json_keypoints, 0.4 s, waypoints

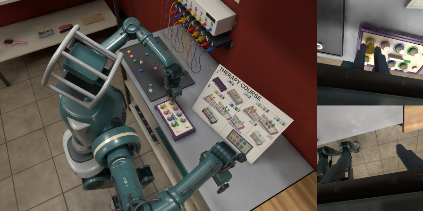R 321 -453 1048, 0 0 -100, 0 -100 0, 110. L 426 30 890, 0 0 -100, 2 -100 0, 19. Base. Camera 20 -622 1937, 25 50 -83, 89 -45 0
{"right": {"points": [320.7, -452.5, 1168.2, 320.7, -387.5, 1048.2, 320.7, -517.5, 1048.2]}, "left": {"points": [425.8, 29.7, 1010.1, 426.6, 10.6, 890.0, 425.9, 49.5, 890.1]}, "base": [0.0, 0.0, 0.000]}

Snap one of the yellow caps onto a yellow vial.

{"left": {"points": [426.1, 29.8, 994.2, 426.8, 15.7, 874.1, 426.3, 44.9, 874.3]}, "base": [0.0, 0.1, 0.000]}
